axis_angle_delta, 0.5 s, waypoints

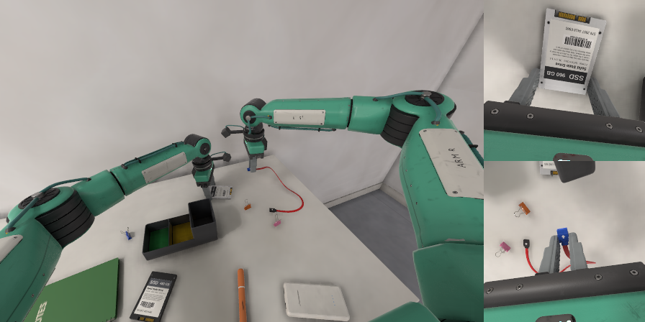R 639 -222 126, 0 0 -100, 99 -13 0, 14. L 681 -63 14, -4 -12 -99, -94 33 0, 69. Base. Head -17 35. Camera 140 -27 531, 78 -24 -58, -29 -96 0

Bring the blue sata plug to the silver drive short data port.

right position: -1.0 4.1 -8.8; rotation: 0.01 0.02 -1.00 8.8; gripper: 0.0
left position: 0.0 -0.1 0.0; rotation: 0.06 0.02 1.00 0.5; gripper: 5.9
base: 0.0 0.0 0.0
